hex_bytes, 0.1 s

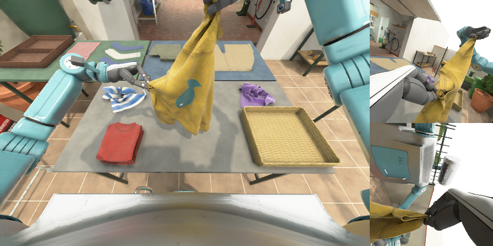R 53 67 315, -88 47 3, -20 -31 -93, 0, tips 15 38 125, 22 48 125, 5 48 125. L -125 286 345, 76 41 -50, -59 11 -80, 0, tips 13 -45 123, 22 -48 125, 4 -44 124. Base. Head 0 56. Camera 1433, 0 83 56, 100 0 0

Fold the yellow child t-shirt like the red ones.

80879C7DE887809879FFF80080080080080080080080080082D7D37D582D7A0811FFF800800800800800800800800800800800800800800
